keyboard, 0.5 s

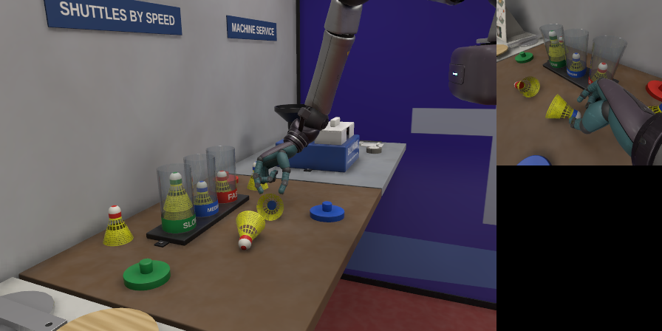R 45 318 977, -7 81 -58, -99 0 12, 22, tips 15 21 125, 15 73 125, 6 43 75, -10 41 66, -22 39 60. Base. Camera 1172, -1 25 97, 100 4 0

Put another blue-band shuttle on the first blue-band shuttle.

> f22 s5 x13 thumb 0 10 1 index 0 -7 0
